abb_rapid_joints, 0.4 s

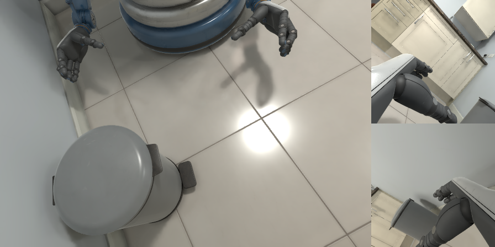R joints -12 20 -21 68 3 46 104, 540 -188 245, 48 87 10, 88 -48 1, 136, tips 21 -15 175, 30 148 177, 6 149 178, -18 150 173, -40 147 146. L joints -31 16 -9 68 40 69 62, 349 417 226, 96 -27 1, -25 -92 -31, 136, tips 38 7 178, 30 -153 175, 6 -152 178, -18 -151 173, -40 -147 146. Torso joints 43. Camera 870 454 813, -29 -28 -92, -31 93 -19
T_ROB_R: MoveAbsJ [-12.0,20.1,-20.8,67.9,3.0,45.6,104.5], vmax, fine, tool0;
T_ROB_R: g_MoveTo 136.3;
T_ROB_R: Set_thumb [21.2,-15.5,175.3];
T_ROB_R: Set_index [29.9,148.4,177.0];
T_ROB_R: Set_middle [5.6,149.1,178.0];
T_ROB_R: Set_ring [-17.8,149.7,172.7];
T_ROB_R: Set_little [-39.9,147.0,145.9];
T_ROB_L: MoveAbsJ [-31.5,15.8,-8.5,68.0,39.9,69.2,61.8], vmax, fine, tool0;
T_ROB_L: g_MoveTo 136.3;
T_ROB_L: Set_thumb [38.2,7.3,177.8];
T_ROB_L: Set_index [30.2,-152.9,175.3];
T_ROB_L: Set_middle [5.6,-152.2,177.7];
T_ROB_L: Set_ring [-17.8,-150.8,172.5];
T_ROB_L: Set_little [-39.7,-146.9,145.9];
Set_torso [42.9];

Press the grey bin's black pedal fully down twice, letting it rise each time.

T_ROB_L: g_MoveTo 38.2;
T_ROB_L: Set_thumb [79.9,-147.1,105.7];
T_ROB_L: Set_index [37.1,-198.9,143.1];
T_ROB_L: Set_middle [6.5,-209.5,152.6];
T_ROB_L: Set_ring [-23.9,-197.6,146.7];
T_ROB_L: Set_little [-55.7,-173.5,123.4];
